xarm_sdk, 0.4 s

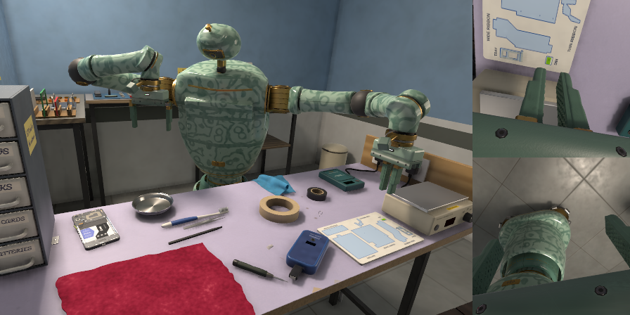R 410 -183 177, 0 -1 -100, 1 -100 1, 110. L 562 544 107, 2 -1 -100, -82 -57 -1, 14. Base. Camera 1305 239 419, -93 -13 -34, -16 99 5
right.set_servo_cartesian([410.3, -183.3, 176.5, 179.5, -0.2, 0.7])
right.set_gripper_position(850)
left.set_servo_cartesian([561.9, 544.0, 107.0, -179.3, -0.9, -55.5])
left.set_gripper_position(106)
base.move(0.0, 0.0, 0.0)

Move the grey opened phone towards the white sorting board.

right.set_servo_cartesian([410.9, -184.3, 176.0, 179.6, -0.2, 0.7])
left.set_servo_cartesian([562.5, 543.3, 106.9, -179.3, -0.8, -55.5])
base.move(18.4, -24.5, -1.9)
